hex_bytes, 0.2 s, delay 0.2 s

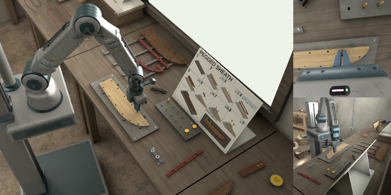R -57 1337 1112, 0 100 0, 55 0 -84, 5. Base. Camera 2190, -1 75 66, 100 1 0

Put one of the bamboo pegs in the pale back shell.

803814834800800800FFF800800800
